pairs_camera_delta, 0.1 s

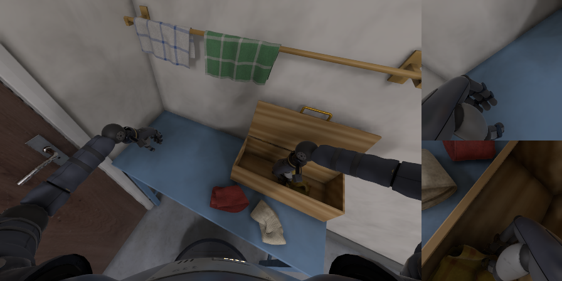R 335 185 724, 44 71 55, -77 -1 64, 0, tips 15 33 124, 22 47 124, 5 46 125, -13 47 122, -28 49 109. L -261 23 763, 10 61 79, -45 73 -51, 30, tips 15 -24 124, 21 -69 125, 4 -69 125, -13 -70 122, -28 -71 109. Base. Head 0 52. Camera 719, 0 -61 -79

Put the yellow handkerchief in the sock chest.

R: position x=-2 y=+0 z=+2 rotation rx=+0.1 ry=+0.0 rz=+0.0 thumb thumb_x=+2 thumb_y=+19 thumb_z=-6 index index_x=-2 index_y=-10 index_z=-4 middle middle_x=+0 middle_y=-5 middle_z=-3 ring ring_x=+0 ring_y=+0 ring_z=+0 little little_x=+0 little_y=+1 little_z=+0 | L: position x=+0 y=+0 z=+0 index index_x=+0 index_y=+0 index_z=+0 middle middle_x=+0 middle_y=+0 middle_z=+0 ring ring_x=+0 ring_y=+0 ring_z=+0 little little_x=+0 little_y=+0 little_z=+0 | base forward=+0 left=+0 turn_left=+0.0
